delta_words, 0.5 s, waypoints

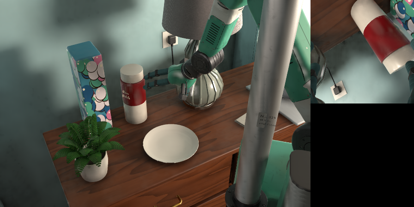R 7 659 977, -48 72 50, -87 -45 -20, 126, tips 18 -74 147, 18 74 147, -18 74 147, -18 -74 147. Camera 854, -3 60 80, 100 4 0

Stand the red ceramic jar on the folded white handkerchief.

R left 49 down 21 away 35 tipaway 28 ccw 30 tipright 9t500500500i500500500m500500500r500500500
